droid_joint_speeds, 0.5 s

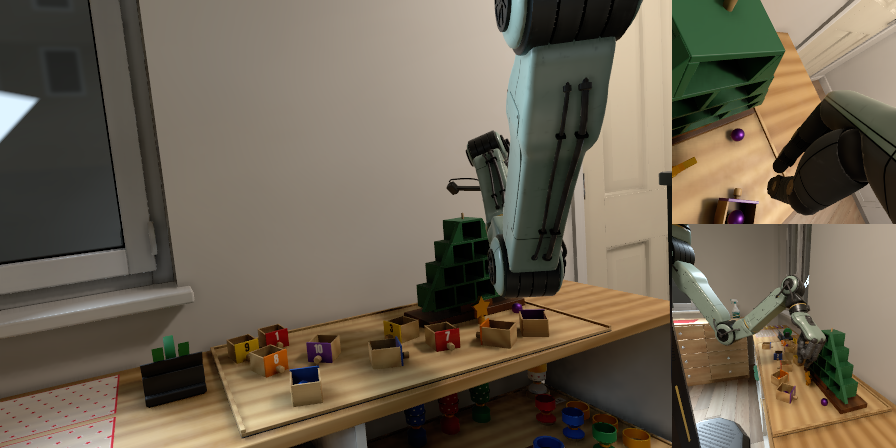R joints 91 31 99 -23 -107 16, 5 -588 166, -8 22 -97, -53 -84 -15, 0, tips 19 42 148, 22 69 152, 8 52 86, -13 49 76. Torso joints 618. Base. Camera 256 514 391, 15 -98 -10, -99 -14 -10

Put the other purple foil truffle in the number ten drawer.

[0.25, -0.19, -0.29, 0.61, 0.96, 0.30, 0.85, 0.000, -0.006, 0.000, -0.001, 0.007, -0.001, 0.000, 0.000, 0.000, 0.000, 0.000, 0.003, 0.000, 0.000, 0.000, 0.000]
